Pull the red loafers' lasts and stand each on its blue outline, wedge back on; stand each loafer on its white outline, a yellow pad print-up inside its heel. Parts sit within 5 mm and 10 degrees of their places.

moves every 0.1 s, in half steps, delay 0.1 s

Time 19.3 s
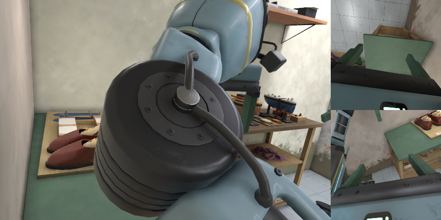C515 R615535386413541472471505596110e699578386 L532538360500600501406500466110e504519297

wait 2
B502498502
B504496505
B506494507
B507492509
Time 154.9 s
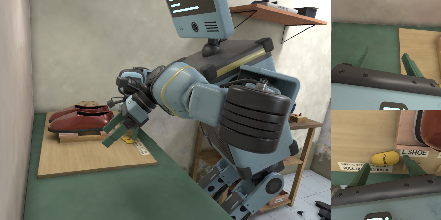C515 R473598489500600499435500576085e466546566 L468566404435574484476500597087e541525345

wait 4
R502502501
hold
hold
hold
R501506498500502500500
R501512498500504500500
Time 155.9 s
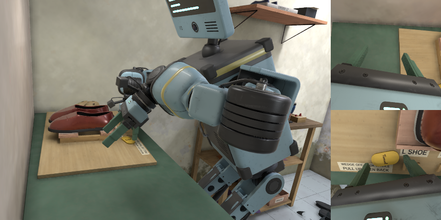C515 R473598489500600499435500576085e467546566 L468566404435574484476500597087e541525345

R501522498500504500500
R501526498501504498500
R501522498
R500512500
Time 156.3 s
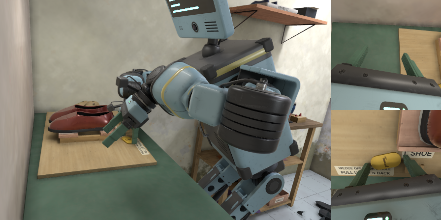C515 R474603488500600500438500578085e467548566 L468566404435574484476500597087e541525345

R502506501
hold
hold
R500502500502500501482
hold
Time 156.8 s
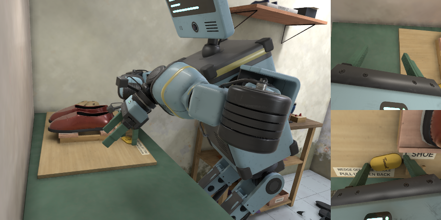C515 R474603488500600500438500578085e467549566 L468566404435574484476500597087e541525345

hold
hold
hold
hold
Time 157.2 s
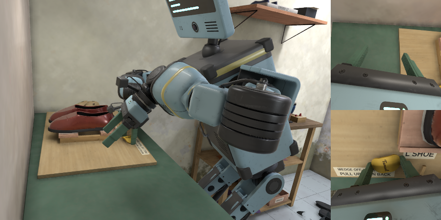C515 R474603488500600500438500578068e467549565 L468566404435574484476500597087e541525345

hold
hold
hold
hold
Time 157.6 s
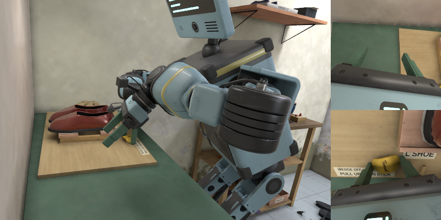C515 R474603488500600500438500578068e467549565 L468566404435574484476500597087e541525345

R499492502
R496480502
R490452500500492500500
R482428501500482500500
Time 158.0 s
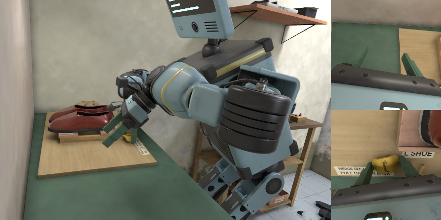C515 R474602488500600500438500578067e467548565 L468566404435574484476500597087e541525345

R470408503500470500500e492440504
R459402504500460500500
R446406504500452500500
R442424504500446500500
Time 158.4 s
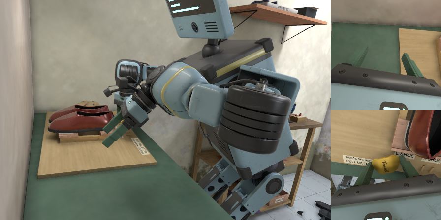C515 R468584489500600500423500564067e465537566 L468566404435574484476500597087e541526345

R438452506500440500500
R434476508502436501500
R428492508502432501500
R425498506500428500500
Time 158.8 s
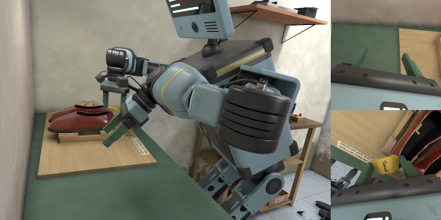C515 R454572490500600500403500526067e465531565 L468566404435574484476500597087e541526345

R425500506500426500500
R430500507502430501500
R445500506502446501500
R465500503500466500500
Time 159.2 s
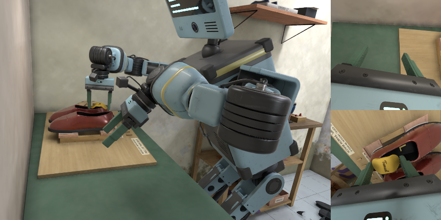C515 R439572491500600500403500474067e464531563 L468566404435574484476500597087e541526345

R482500501500482500500
hold
hold
hold
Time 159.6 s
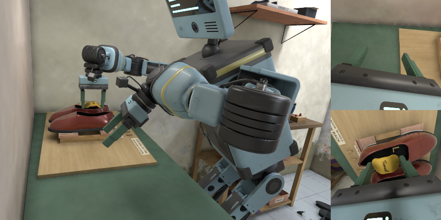C515 R434572492500600500409500458067e464531561 L468566404435574484476500597087e541526345

R502510501
R502520501499500502500
R502534501
R502542501
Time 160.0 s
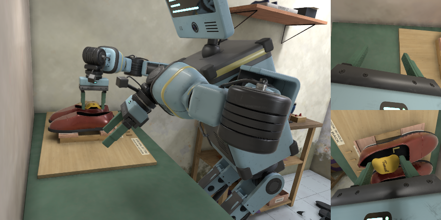C515 R434574492500600500409500458067e464532562 L468566404435574484476500597087e541526345

R503546500
R503546500
R503542502
R503536502
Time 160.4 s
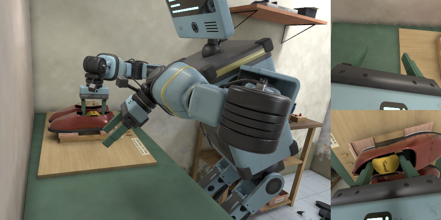C515 R434583492499600500409499458067e465537563 L468566404435574484476500597087e541526345

R503530502
R504526501
R502520501
R500512500
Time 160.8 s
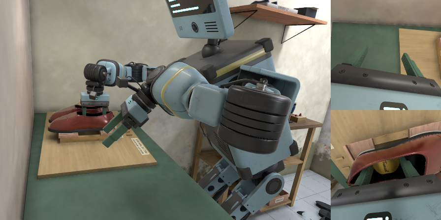C515 R435590492500600500409499458067e465540564 L468566404435574484476500597087e541526345

hold
R500502500500500500513
R500500500
hold
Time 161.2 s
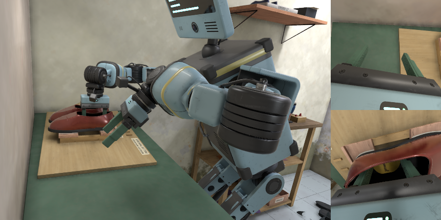C515 R435592492499600500409499458080e465541564 L468566404435574484476500597087e541526345

hold
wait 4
R500498500501500496500
R500496500503500492500
R500492500505500486500
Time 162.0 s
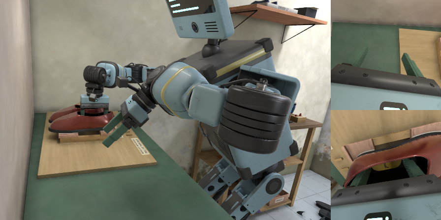C515 R435591492502600500409502458080e465541563 L468566404435574484476500597087e541526345

R500492500508500483500
R498492499506500485500
R500494500506500489474
R502498501
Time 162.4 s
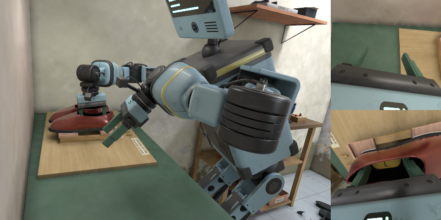C515 R435590492512599505410513459078e464540558 L468566404435574484476500597087e541526345

R504500501501500498500
R508502503
R511502506
R511502506
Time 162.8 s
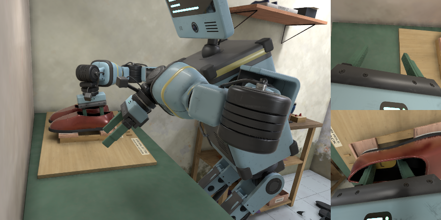C515 R436590493514599506410515459054e464540558 L468566404435574484476500597087e541526345

R511502506
R509502504
R506500502
hold
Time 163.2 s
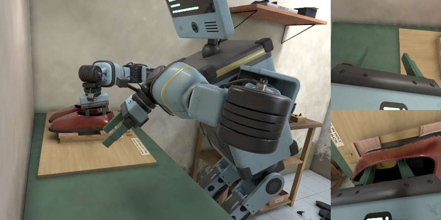C515 R438590494513599506410515459054e464540560 L468566404435574484476500597087e541526345

hold
R496498499499500502500
R492494497
R486484495498500506500
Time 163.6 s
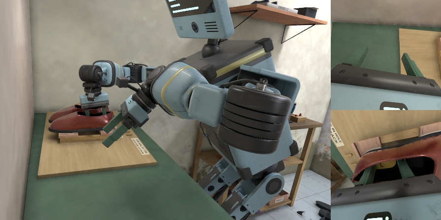C515 R438590494513599506410514459054e464540560 L468566404435574484476500597087e541526345

R483472492497500508500
R486456492496500509500e499470502
R488444493494500511500
R489438494495500514500
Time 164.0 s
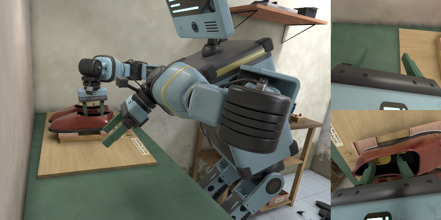C515 R435582492507600503409508459054e464537560 L468566404435574484476500597087e541525345

R492444497496500512500
R494456498497500508500
R496470499498500503500
R497486500499500502500
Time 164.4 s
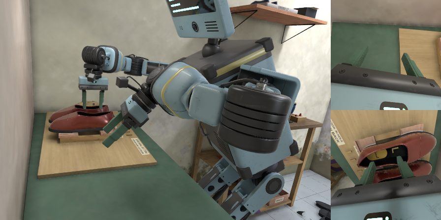C515 R433572491500600500409500458054e464531561 L468566404435574484476500597087e541525345

hold
hold
R498496509496508502535
R495490519490518503500
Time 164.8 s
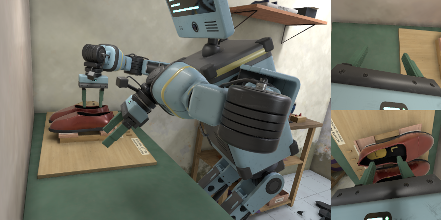C515 R433570492499600499408498460055e464530562 L468566404435574484476500597087e541525345

R491480538482532501500
R489472554473542502500
R486468565469550504500
R485466566469554504500
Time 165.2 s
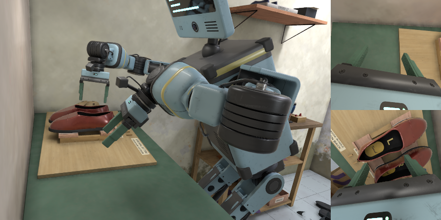C515 R431566501495599485402493484089e467531573 L468566404435574484476500597087e541525345

R484464564469552504500
R484466564469550504500
R483466565469552504500
R484464568469554504500
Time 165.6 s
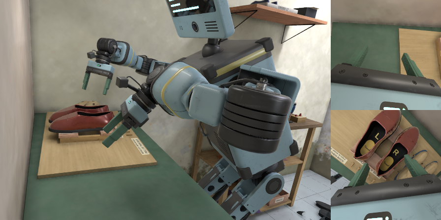C515 R428558514482593467404491525089e477532591 L468566404435574484476500597087e541525345

R484464568470552503500
R483466562472548504500
R487474548479536504500
R491484531488522503500
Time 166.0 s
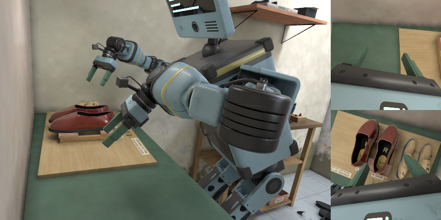C515 R424551528466584457420498560089e488533605 L468566404435574484476500597087e541525345

R495492514494510501500
hold
hold
R500502500500500500500
hold
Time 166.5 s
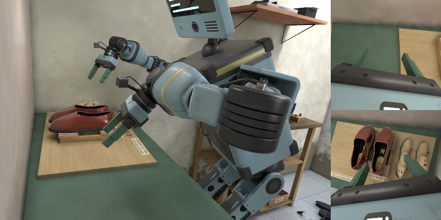C515 R423549531462582456424500565089e492533609 L468566404435574484476500597087e541525345

hold
hold
hold
hold
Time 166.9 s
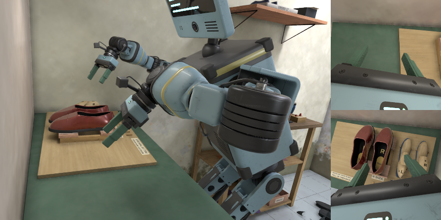C515 R423550531462582456424500565089e492533609 L468566404435574484476500597087e541525345

hold
hold
hold
hold
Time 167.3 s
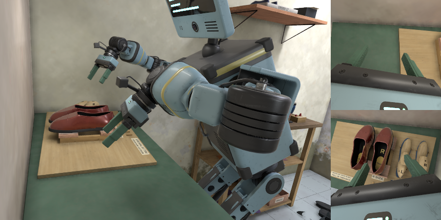C515 R423550531462582456424500565089e492533609 L468566404435574484476500597087e541525345

done
